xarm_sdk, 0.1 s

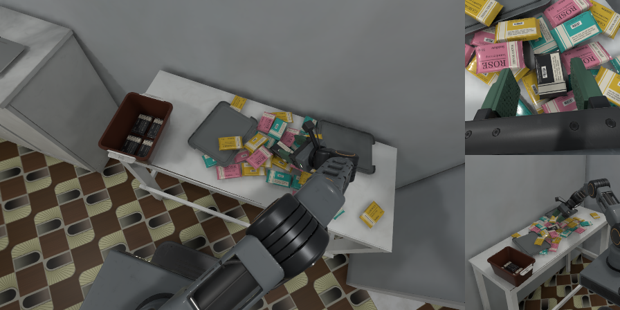R 637 -178 111, 41 62 -67, 88 -46 11, 63. Camera 242 -54 790, 40 6 -91, 33 -94 8
arm.set_servo_cartesian([637.3, -177.7, 111.2, 170.6, -47.5, 69.5])
arm.set_gripper_position(570)

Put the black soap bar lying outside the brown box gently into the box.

arm.set_servo_cartesian([639.5, -177.4, 106.6, 170.5, -47.5, 70.0])
